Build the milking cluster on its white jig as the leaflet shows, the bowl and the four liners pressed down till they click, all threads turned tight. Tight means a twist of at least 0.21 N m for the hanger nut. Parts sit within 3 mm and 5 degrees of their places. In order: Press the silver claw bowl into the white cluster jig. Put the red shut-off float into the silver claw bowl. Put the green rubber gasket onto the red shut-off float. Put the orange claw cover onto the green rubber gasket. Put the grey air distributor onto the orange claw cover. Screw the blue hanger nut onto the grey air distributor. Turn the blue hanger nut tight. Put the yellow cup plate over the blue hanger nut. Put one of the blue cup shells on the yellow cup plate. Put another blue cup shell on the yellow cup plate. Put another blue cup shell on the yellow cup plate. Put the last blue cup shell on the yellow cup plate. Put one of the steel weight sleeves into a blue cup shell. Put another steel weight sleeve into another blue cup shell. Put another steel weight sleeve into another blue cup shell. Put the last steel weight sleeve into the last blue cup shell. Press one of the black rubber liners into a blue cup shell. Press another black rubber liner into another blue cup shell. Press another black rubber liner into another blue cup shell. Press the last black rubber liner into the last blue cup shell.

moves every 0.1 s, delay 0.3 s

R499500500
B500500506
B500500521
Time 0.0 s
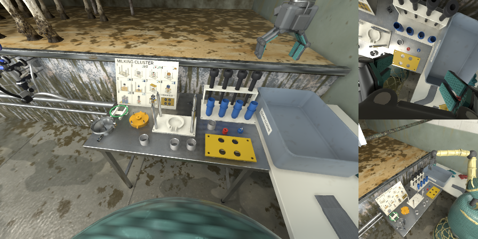C545 R584545378500600500599500489112e641488272

B500500539
R497500502 B500500552
B500500557
R498499500 B500500553
B500500542
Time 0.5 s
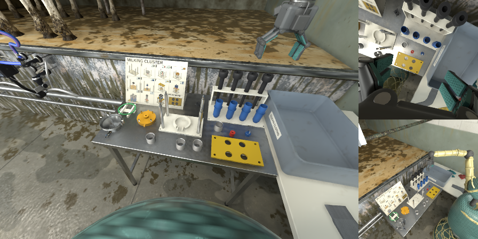C545 R584545378500600500599500489112e641489272

B500500523
R501500498
R503499497
hold
R499500501
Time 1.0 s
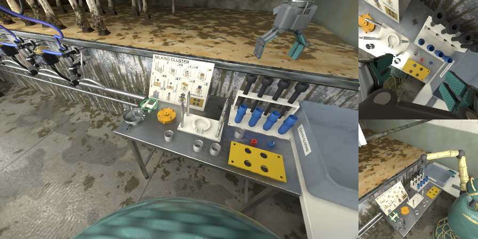C545 R583545378500600500599500489112e641488272

hold
hold
hold
hold
hold
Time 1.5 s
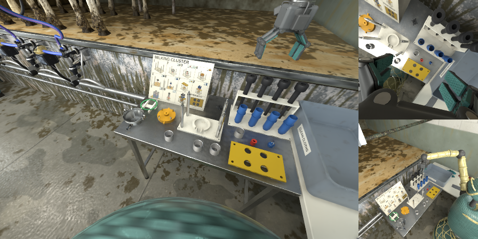C545 R584545378500600500599500489112e641488272

R490504501500500500460
R479509503500501500460
R466515506500502500460
R456518507500502500460e480492522
R452520507500502500467e477493525
R452521507500502500500e475492526
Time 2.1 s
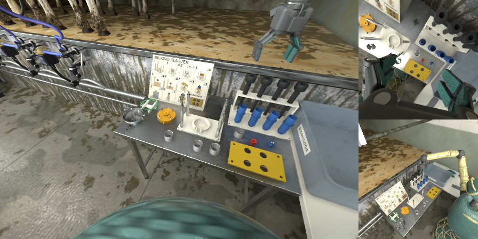C545 R578547379500600500599500488078e637486276

R452521507500503500500e473492526
R450521508e471493526
R450521508501502501500e470495526
R451522508501503501500e469496526
R452521508e467497527
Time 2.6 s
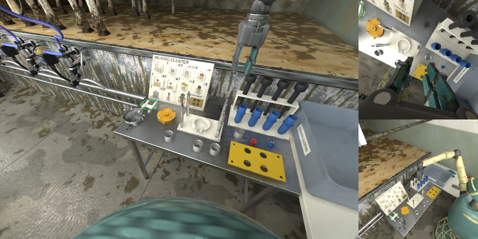C545 R553559384501600499599499484036e623482291

R451521508500502500500e465498527
R451521508500503500500e464499527
R451522507500503501500e464501526
R452521508501502501500e463502525
R451521508501502501500e461504525
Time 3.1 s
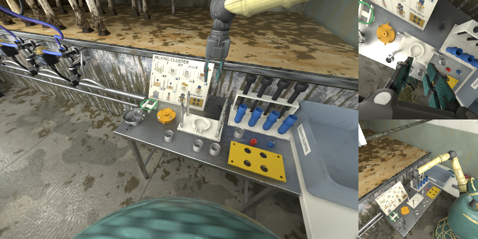C545 R526570388501600500598499479036e604480306

R450521508501503500500e460505524
R451522508500503500500
R452521508500502501500
R452521508501502501500e459510521
R451521508501502500500e459512520
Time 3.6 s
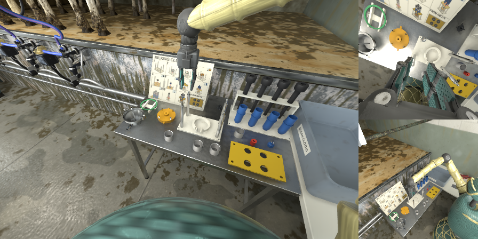C545 R500582393501600500597499475036e582482319

R451521508501502500500e457514519
R451522508500503501500e457515517
R452522508500503501500e457516516
R452521508501502501500e457518515
R452521508501502500500e457520514
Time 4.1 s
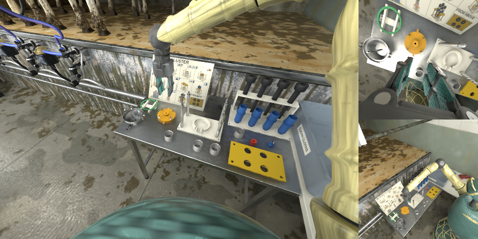C545 R474594397501600500596499471036e559489330

R452521508501503500500e457522513
R452521509
R453521508501502501500
R456519507501502501500
R466514506501502500500e470521506
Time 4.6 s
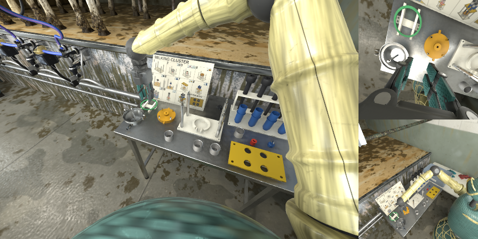C545 R448605401501600499594499466036e535501338

R478509505e482515504
R490505503e491507502
R496502501e497502500
R499500500500500501500
hold
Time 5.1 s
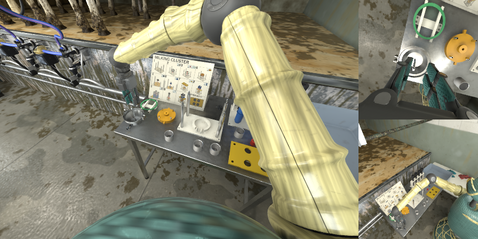C545 R430614405501600500593499464036e521510341

hold
hold
R499508499
R499519499
R499527500
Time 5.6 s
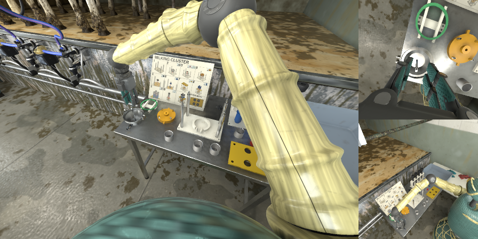C545 R430614405500600500593500464036e521510341

R499528501
R500526499
R500521499e498511505
R500511500e500507503
Re500502501
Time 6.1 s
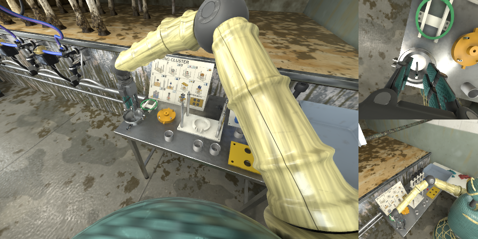C545 R429625405500600500593500464036e518516343

hold
hold
R501500500500500500464
hold
R500500500
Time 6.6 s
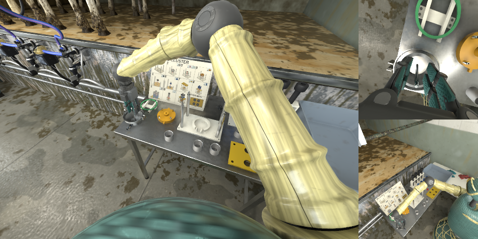C545 R429629405500600500593500464036e518518344

hold
hold
hold
R499498500
R500489500
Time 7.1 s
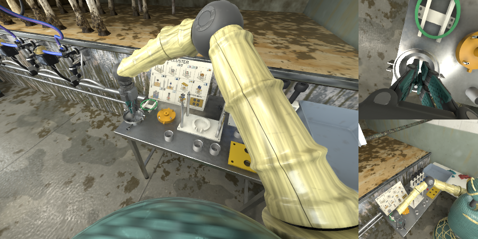C545 R429630405500600500593500464007e518518344

R501477499
R508462499e513480493
R515451498e520473491
R524450497e527470490
R531453496e533469489
R537459496e536472489
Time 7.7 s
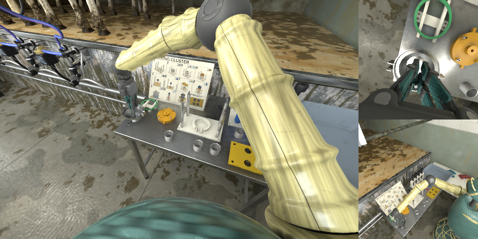C545 R432616404500600500593500464007e523509341

R540462496e538473488
R543465495e540475488
R545467494e541476487
R547469494e542478485
R548472494e542481485
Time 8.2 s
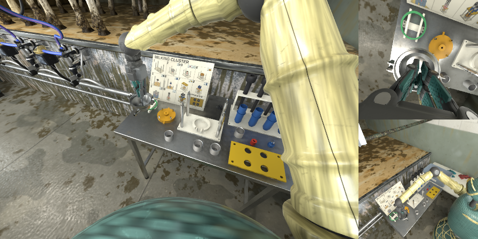C545 R452596402500600500593500464007e542494334

R548473494e542484484
R548474494e542485483
R549475494e542487482
R550476494e541488481
R551479494e541491481
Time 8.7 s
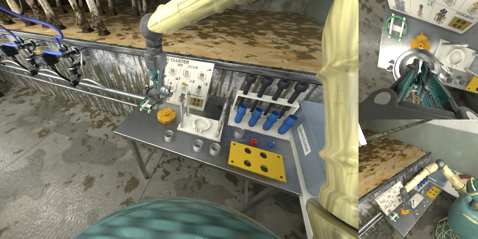C545 R477582398500600500593500464007e564484325

R552483494e541493481
R553491494e542497482
R552499494e541501484
R550512494e538505488
R544524494e532508492
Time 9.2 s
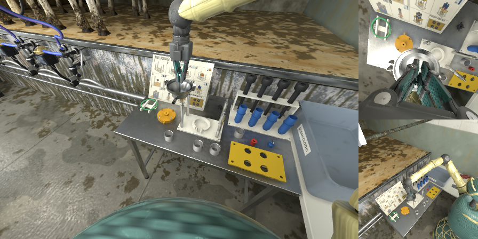C545 R504573395500600500593500464007e586479314

R535535495e525512499
R527542496e518515505
R519547497e511516510
R513549498e505517514
R508548498e501517516
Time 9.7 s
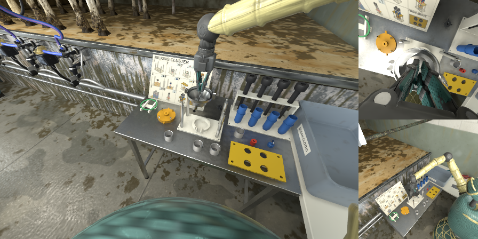C545 R525588392500600501593500464007e602484311

R505544498e498517516
R502534498
R500522499
R499510499
hold
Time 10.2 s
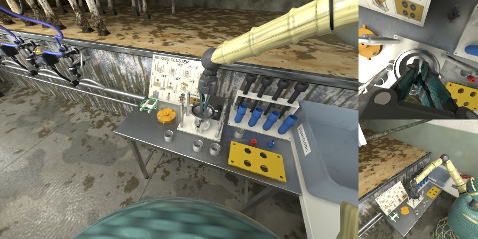C545 R530613392500600500593500464007e603493319

R500498500
hold
hold
hold
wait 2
R499497499
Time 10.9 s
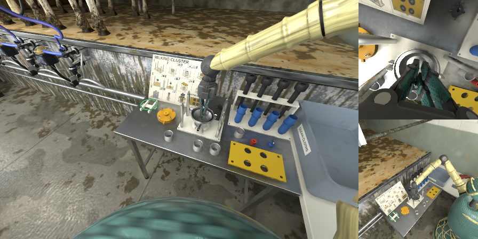C545 R530617392500600500593500464007e602494320

R499497499499500500500
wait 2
R500505500
R501513501499500500500
R501514501e500509508
R500511500e501508506
R500507499
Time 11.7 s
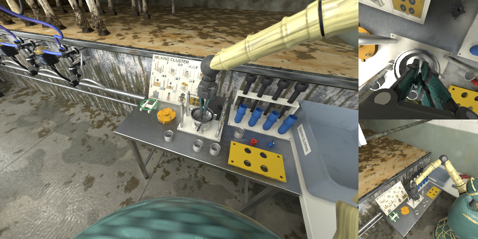C545 R530618392500600500593500464007e601495322

R500506499
R500505500
R499505500
R499505499
R499506499
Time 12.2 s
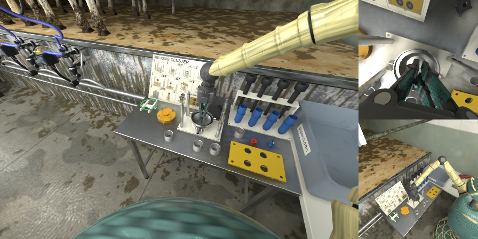C545 R530625392500600499593499464007e601498324

R500509499
R500512499
hold
R500512499
hold
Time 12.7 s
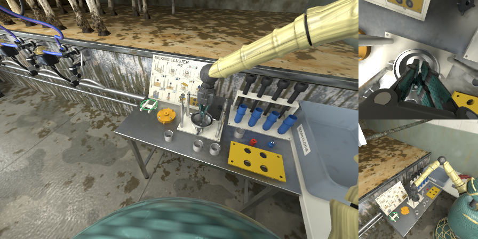C545 R530626393500600499593500464007e601499326

hold
R499507499
R499504499
R499500499e501500500
R499496499
R499495499
